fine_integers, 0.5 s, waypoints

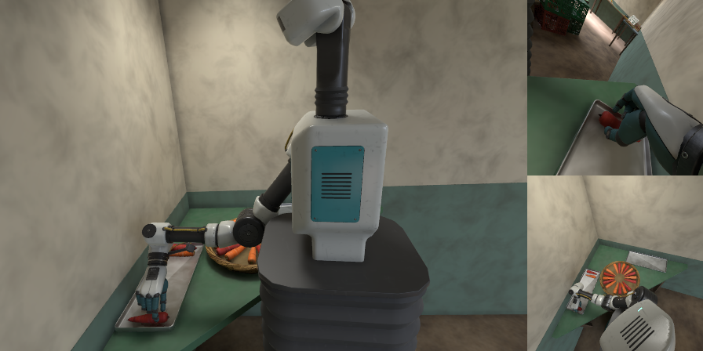R 482 -27 38, -2 17 -98, -10 98 18, 19, tips 15 23 124, 15 71 125, 7 43 74, -9 40 66, -21 39 60. Base. Camera 45 610 717, 14 -93 -34, -99 -13 -5
48224,-2671,3813,1631,-31099,-2752,1911,1542,2306,12405,1532,7096,12519,669,4337,7367,-946,4033,6573,-2098,3872,5987,0,0,0

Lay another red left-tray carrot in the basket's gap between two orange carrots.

48185,-2658,2471,1628,-31122,-2752,1433,1453,2530,12411,1533,6786,12533,668,4343,7384,-949,4042,6530,-2075,3865,5980,-7,-24,0
